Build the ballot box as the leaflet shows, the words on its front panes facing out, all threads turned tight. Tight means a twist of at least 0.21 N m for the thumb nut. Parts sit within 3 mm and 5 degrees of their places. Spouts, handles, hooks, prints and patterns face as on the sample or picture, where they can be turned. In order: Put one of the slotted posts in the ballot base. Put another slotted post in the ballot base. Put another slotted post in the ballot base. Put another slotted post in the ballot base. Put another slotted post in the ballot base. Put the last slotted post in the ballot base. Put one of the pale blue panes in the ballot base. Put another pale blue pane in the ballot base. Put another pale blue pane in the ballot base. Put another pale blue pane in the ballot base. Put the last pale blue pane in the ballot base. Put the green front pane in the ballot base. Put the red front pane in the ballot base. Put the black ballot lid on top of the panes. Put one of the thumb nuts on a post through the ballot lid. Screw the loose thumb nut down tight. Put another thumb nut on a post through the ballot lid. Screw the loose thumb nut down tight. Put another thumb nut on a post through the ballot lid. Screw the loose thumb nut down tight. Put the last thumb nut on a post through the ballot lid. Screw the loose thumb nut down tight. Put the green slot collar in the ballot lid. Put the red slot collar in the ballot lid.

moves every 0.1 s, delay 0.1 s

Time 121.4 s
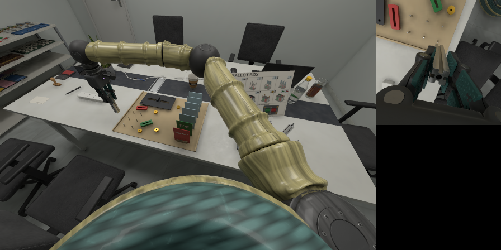C551 R400612392500600500473500404021e518559375 E485551

R540469496e539483507
R548481495e547490508
R552490494e550495507
R554497494e553498505
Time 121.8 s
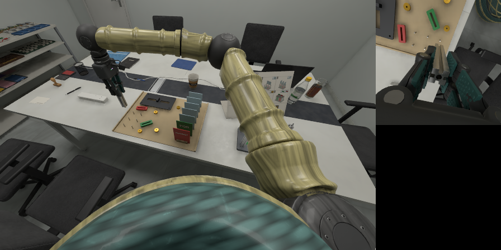C551 R419602389499600501473500404021e538553378 E485551

R555499494499500499500e553500503
R555500493e553501501
R554500493e551503499
R554500494e553502496
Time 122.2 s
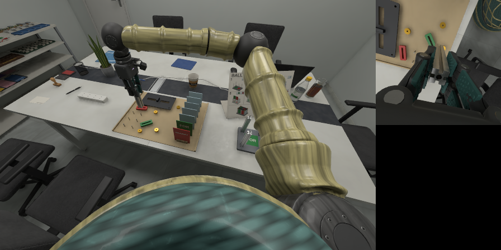C551 R443602386499600500473500404021e562554378 E485551

R554501494e551503494
R554501494e553501491
R554501494e552503489
R554500493e550505487
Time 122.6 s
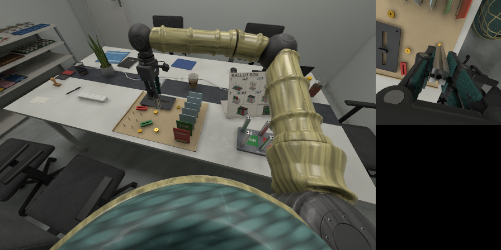C551 R466602384500600500473500404021e586554374 E485551

R554500493e551504484
R554501494e551502481
R554501494e550504479
R553500493499500499500e550506477
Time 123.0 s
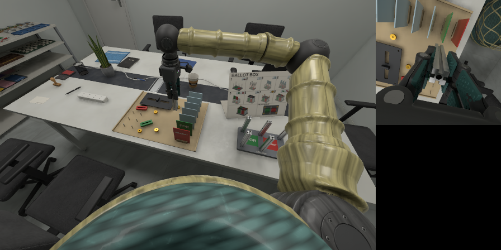C551 R490602381500600500473500404021e608556366 E485551

R554500493e549506474
R554500494e549505471
R554500494e547507469
R554500493e547508466
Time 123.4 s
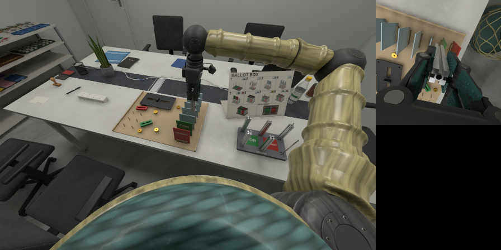C551 R513602378500600500473500404021e630559354 E485551

R554501493e546508463
R553500493e542507462
R553500493e540508460
R552500492e540509457
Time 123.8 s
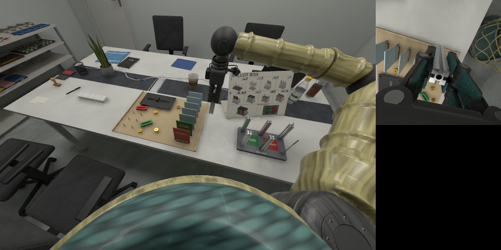C551 R537602375500600500473500404021e649562336 E485551

R552500490e538510455
R552499489e533510455
R552500487499499499500
R551500485
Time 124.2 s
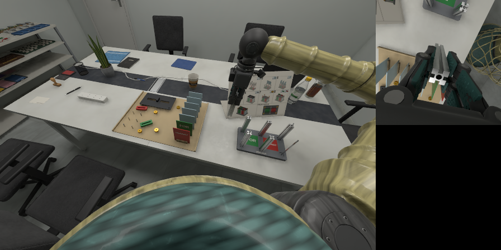C551 R560602370500600500474500404021e664567316 E485551

R551499484
R550499483
R549500482500500500500
R549500480
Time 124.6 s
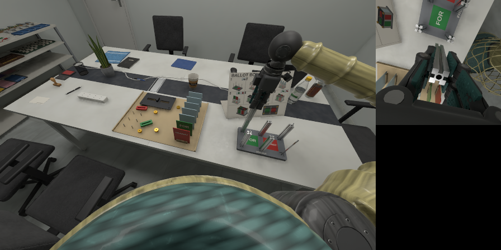C551 R583602362500600500474500403021e676572292 E485551

R548499479
R548499478
R547499477e511511444
R547499476e507511445
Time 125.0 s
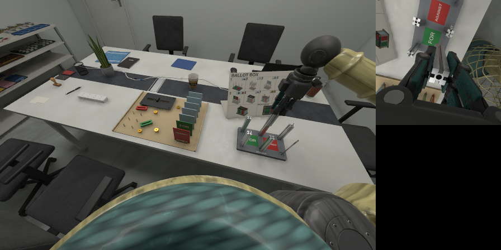C551 R605602352500600500474500403021e681578267 E485551

R547499476e504513448
R546499477e502511448
R545500478e500500448
R537501482e499486454
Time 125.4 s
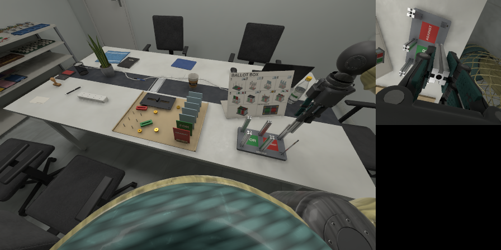C551 R625602342500600500474500403021e682581243 E485551

R528503486e498479462
R515505492e499481475
R505508496e498486486
hold
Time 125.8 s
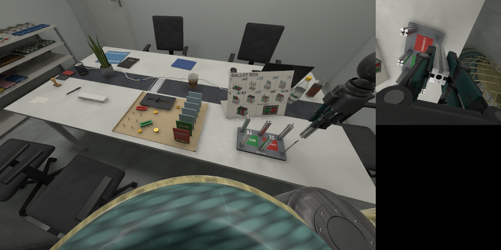C551 R634605338501600499474499403021e681574231 E485551

R499501500
hold
hold
R500505500501500501500
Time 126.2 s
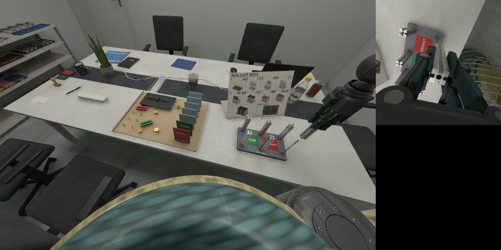C551 R634605338501600499474500403021e681573231 E485551

R499509501501501501500
R499511500
R499512500
R499511500
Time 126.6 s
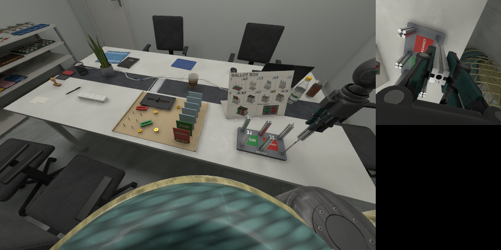C551 R634610338500600500473500404021e681573229 E485551

R500508500
R500505500
hold
hold
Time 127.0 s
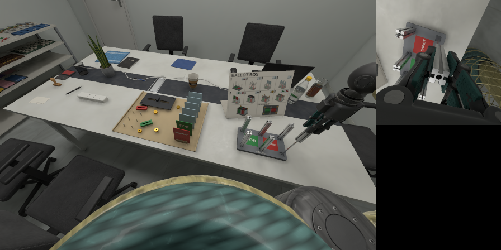C551 R634613338500600500473500404021e681573229 E485551

hold
hold
R499504500
R499510500
R500518500
